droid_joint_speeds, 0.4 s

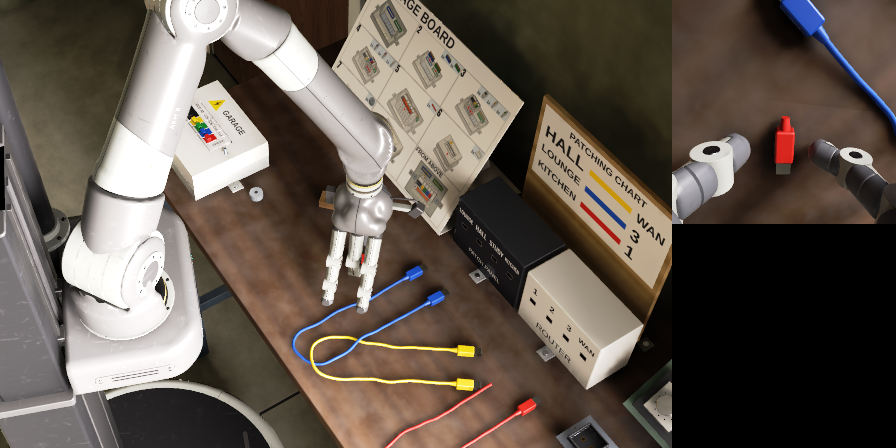R joints -50 32 -35 125 20 38 101, 462 137 26, -1 -4 -100, -45 -89 4, 44, tips 0 -38 176, 30 121 160, 0 29 178, -30 121 160. Torso joints 718. Camera 188 -936 1521, 13 60 -79, 98 -20 0

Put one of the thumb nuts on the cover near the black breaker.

[-0.11, -0.14, -0.13, -0.01, -0.19, 0.16, 0.07, 0.75, 0.000, 0.020, 0.000, 0.000, 0.003, -0.002, 0.000, 0.000, 0.000, 0.000, -0.003, 0.003, 0.000]
